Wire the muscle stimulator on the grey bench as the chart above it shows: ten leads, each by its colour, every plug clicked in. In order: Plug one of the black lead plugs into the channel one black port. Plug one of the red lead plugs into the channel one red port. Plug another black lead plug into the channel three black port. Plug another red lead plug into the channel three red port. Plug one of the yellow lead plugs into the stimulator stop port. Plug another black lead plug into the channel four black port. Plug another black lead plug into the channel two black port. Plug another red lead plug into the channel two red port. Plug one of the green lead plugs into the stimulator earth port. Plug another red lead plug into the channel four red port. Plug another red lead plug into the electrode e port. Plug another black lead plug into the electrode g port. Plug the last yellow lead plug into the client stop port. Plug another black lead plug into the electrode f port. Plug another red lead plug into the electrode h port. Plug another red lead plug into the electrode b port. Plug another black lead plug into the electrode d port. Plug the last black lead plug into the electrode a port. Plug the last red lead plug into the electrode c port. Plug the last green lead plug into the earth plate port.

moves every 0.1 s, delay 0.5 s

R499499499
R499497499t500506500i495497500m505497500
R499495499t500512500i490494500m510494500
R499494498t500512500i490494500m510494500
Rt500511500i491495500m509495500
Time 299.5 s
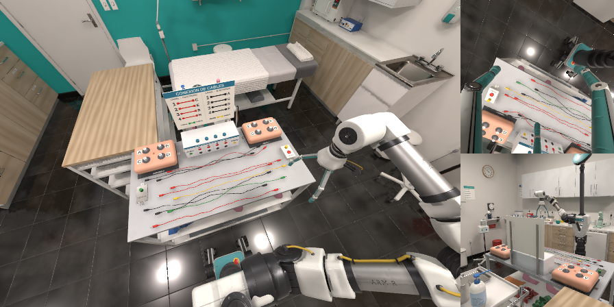C557 R580654314500600500404500472175t500404700i583548700m417548700e620601237

Rt500511500i490495500m510495500
Rt500511500i491495500m509495500
Rt500511500i491495500m509495500
Rt500511500i491494500m509494500
Rt500511500i491494500m509494500
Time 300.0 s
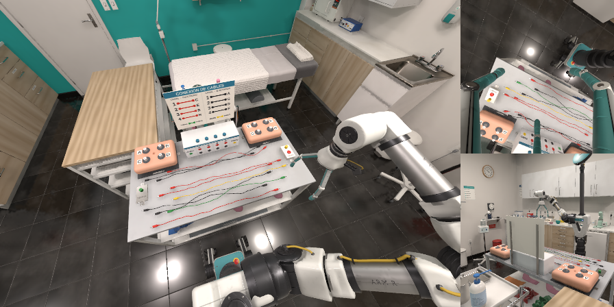C557 R580653314500600500404500472154t500417700i572542700m428542700e620600237

Rt500511500i490494500m510494500
R499498498t500511500i490495500m510495500
R498497498t500511500i490495500m510495500
Rt500512500i490494500m510494500
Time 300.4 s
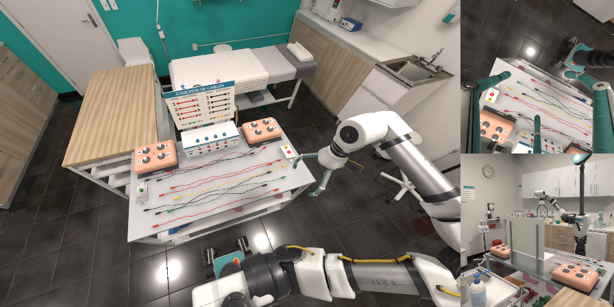C557 R580653314500600500404500472127t500431700i561535700m439535700e620600237

Rt500512500i490494500m510494500
R499499498t500512500i490494500m510494500
Rt500512500i490494500m510494500
Rt500512500i489494500m511494500
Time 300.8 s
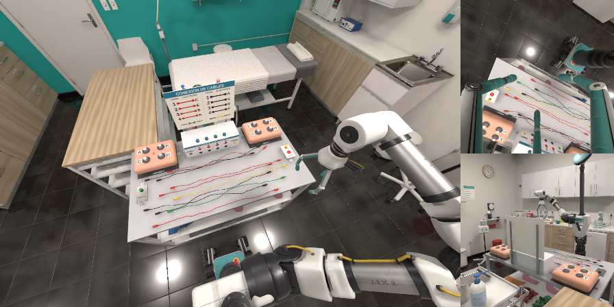C557 R580653314500600500404500472098t500446700i548528700m452528700e620600236

Rt500513500i489494500m511494500
Rt500513500i489494500m511494500
Rt500506500i490494500m510494500
Rt500504500i495497500m505497500
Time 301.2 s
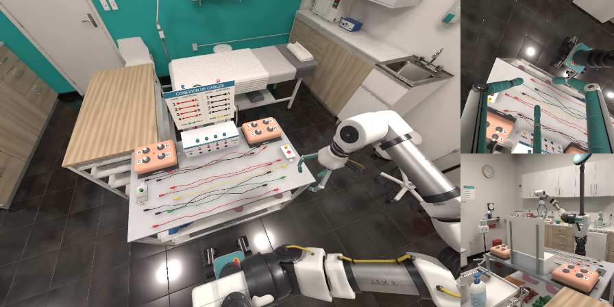C557 R580653314500600500404500472068t500462700i536521700m464521700e619600236

Rt500503499i498499499m502499499 B500505500
Rt500501500i498499500m502499500 B500514500
B499526500
R493496497 B498537500
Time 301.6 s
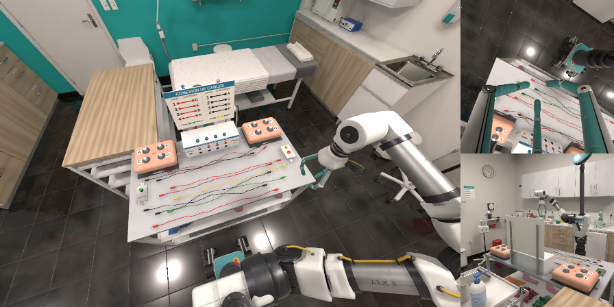C557 R580653314500600500404500472036t500479700i522513700m478513700e619600236

B498546500
B498553500
B498558500
B498561500
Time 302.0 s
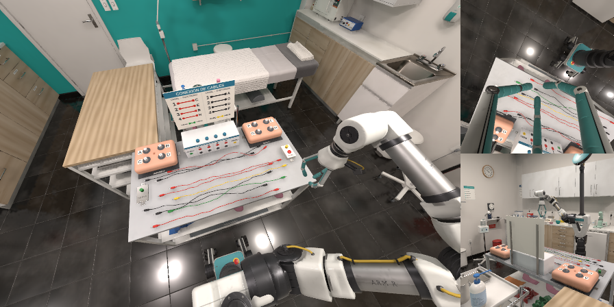C557 R578653314499600499404499473027t500481700i518510700m482510700e614599235

B498564500
B498565500
B498563500
B498560500
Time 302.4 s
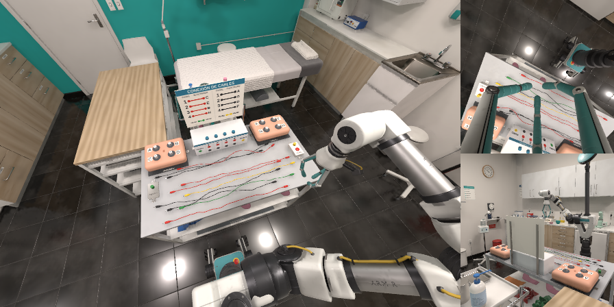C557 R577653313500600500404500472026t500480700i517510700m483510700e613599234

B498555500
B498548500
B499540500
B499530500
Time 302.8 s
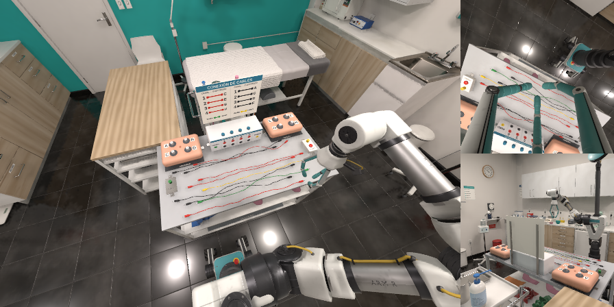C557 R579653314500600500404500472026t500480700i517510700m483510700e615599235

B499520500
B500509500
hold
hold
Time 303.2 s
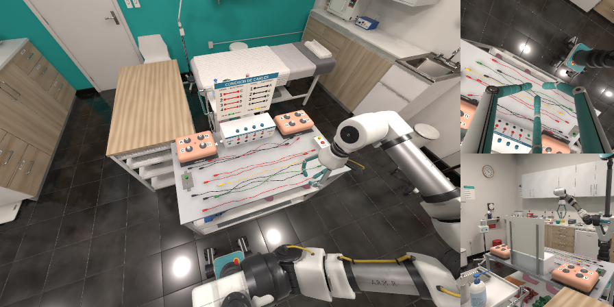C557 R581652315500600500404500472026t500480700i517510700m483510700e620600237

hold
hold
hold
hold
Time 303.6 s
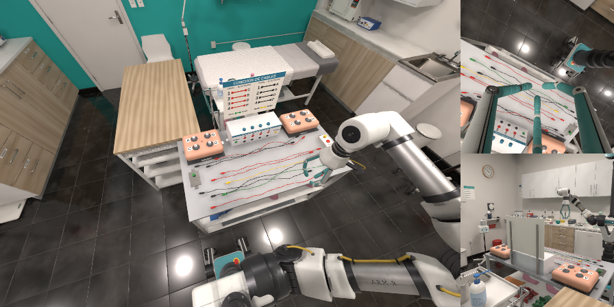C557 R582652315500600500404500472026t500480700i517510700m483510700e623601238

hold
hold
hold
hold
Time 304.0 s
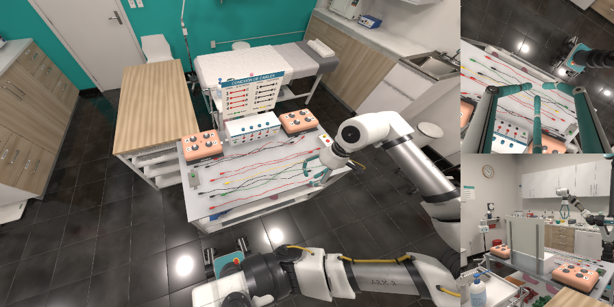C557 R580653314500600500404500472026t500480700i517510700m483510700e619600236

R500499499
R503501501501500500500
R509503504502500500500
R516507508503500500500e513518503
R524511513504500500500e518525505
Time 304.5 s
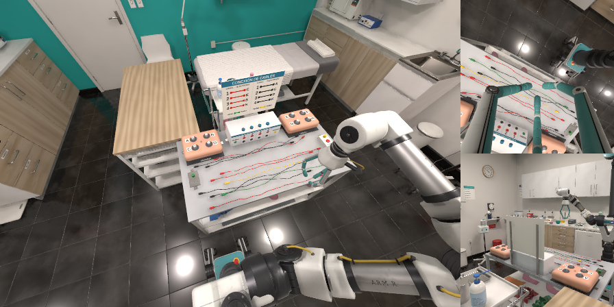C557 R580653314500600500404500472026t500480700i517510700m483510700e619600236

R530516518505500500500e522531508
R536521522506500500500e524536509
R539526526506500499500e525542512
R542532530506499498500e525548516
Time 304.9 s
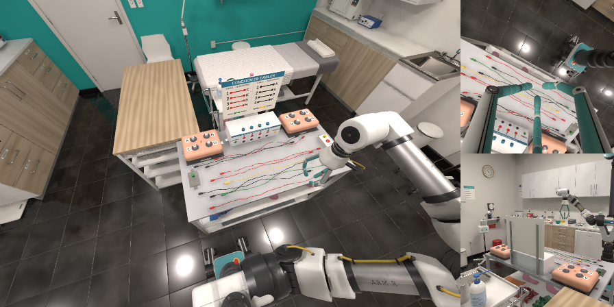C557 R583654316500600501404500473026t500480700i517510700m483510700e621602236

R542539536506499497500e524553521
R541544541506498497500e522556525
R538549545506498496500e519560530
R533553550506496494500e515562536
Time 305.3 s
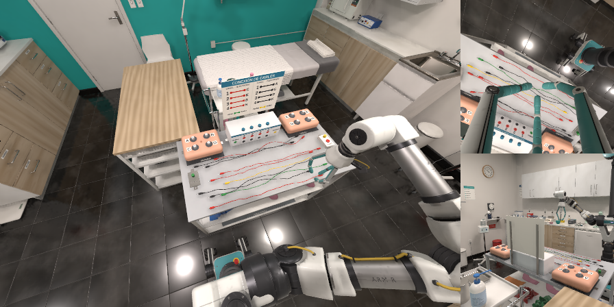C557 R594661323499600507404501473026t500480700i517510700m483510700e628613239

R526556555506495492500e509562543
R517557560505494490500e502561550
R508555564504493489500e495556554
R499552567504491487500e488551558
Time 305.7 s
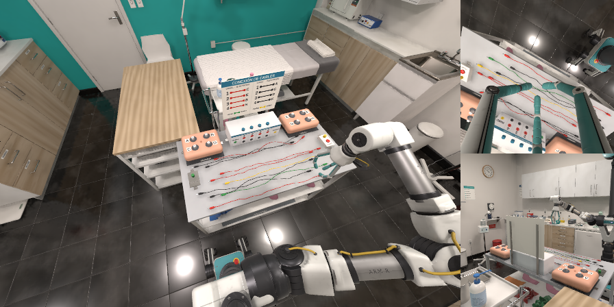C557 R608675337501599514404505471026t500480700i517510700m483510700e635630247

R490546570504490485500e482545561
R482539572505489483500e475540561
R474528573506488482500e468530564
R467518573506487480500e463523563
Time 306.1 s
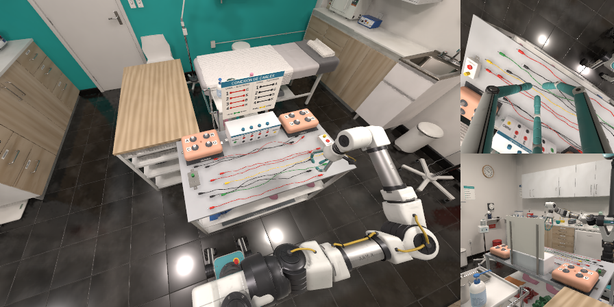C557 R615694356508598519407515465026t500480700i517510700m483510700e637650262

R463508571507488479500e459515561
R465502565506493479500e456507558
R475499555505502481500e456499552
R486497543504510482500e458492545
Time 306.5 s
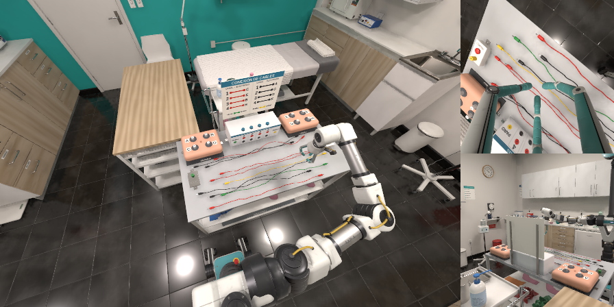C557 R612708380521595525416531456026t500480700i517510700m483510700e629664283

R496492534504514483500e461486538
R501486527505515484500e463482534
R503479523506514485500e467481527
R505476518507513486500e471482522
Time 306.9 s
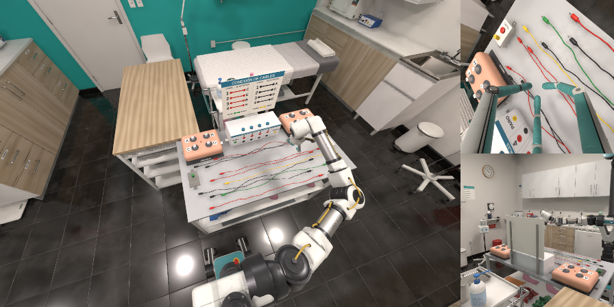C557 R603710402539586532429550451026t500480700i517510700m483510700e615668302

R506475513507512487500e475484517
R506478508506510490500e481486512
R505481505505508492500e485489509
R504486502
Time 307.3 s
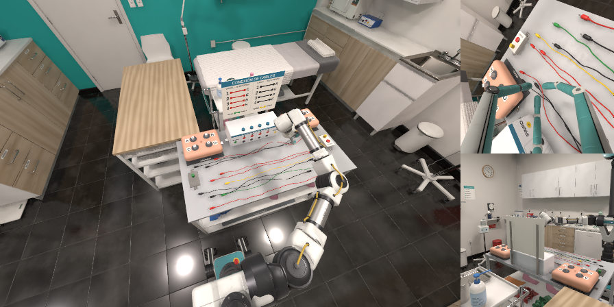C557 R604707412559576527432565464026t500480700i517510700m483510700e603662313

R503491500502503497500
R501495499
hold
hold
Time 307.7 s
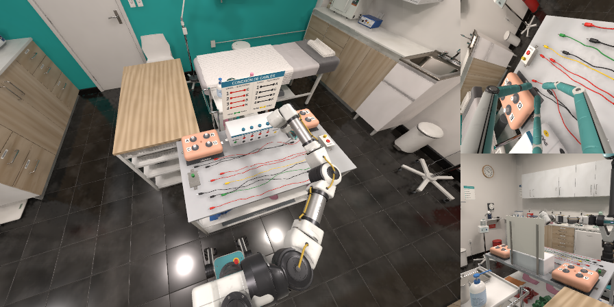C557 R607699416570567524437575477026t500480700i517510700m483510700e597657318

hold
R498507502e495500503
R496517506e491500505
R493534512500501500500e481502511
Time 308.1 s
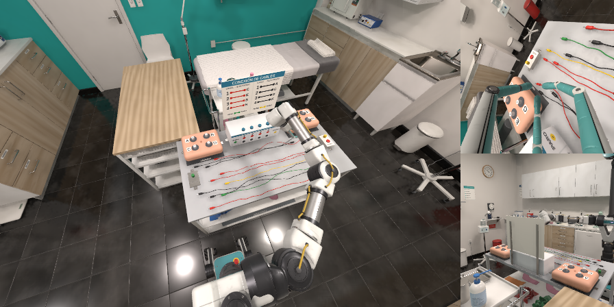C557 R608697417573564524439576480026t500480700i517510700m483510700e596656319

R490548516e474512516
R490560518500501500500e469520517
R490565518500501500500
R492562514
R494555510501501500500
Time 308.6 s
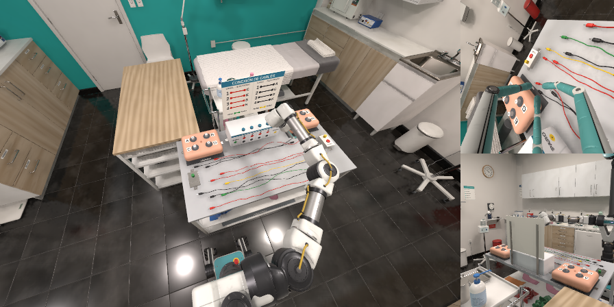C557 R607703419573564523439577480026t500480700i517510700m483510700e593656320

R496541505
R497528502
R498514500
hold
